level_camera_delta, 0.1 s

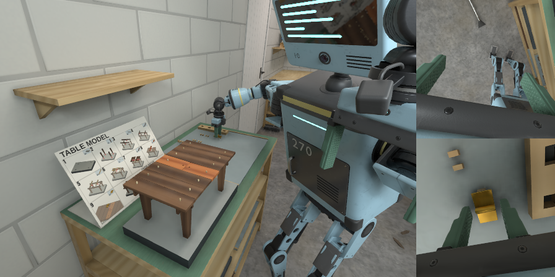R 72 587 1303, 0 100 0, 46 0 89, 42. L 220 181 247, 0 100 0, -39 0 92, 110. Base. Camera 621, 1 43 90, 100 -1 0

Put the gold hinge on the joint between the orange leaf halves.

R500500500500500500476 L500500500 B500500500
